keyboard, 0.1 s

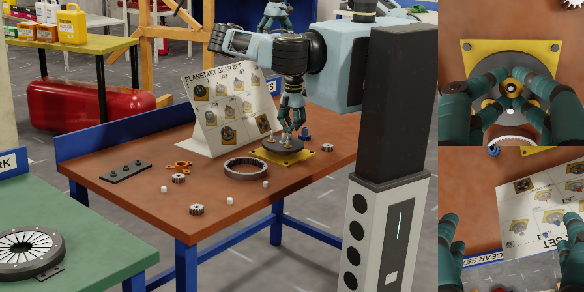R 209 359 1987, 0 100 0, -86 0 -51, 112, tips 19 -66 131, 19 66 131, -19 66 131, -19 -66 131. L 259 632 1780, 0 100 0, 72 0 -70, 3, tips 19 9 130, 19 -11 130, -19 -5 131, -19 7 130. Base. Camera 723, 0 37 93, 100 -1 0

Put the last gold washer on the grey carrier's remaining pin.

L> d1 f5 w1 x3
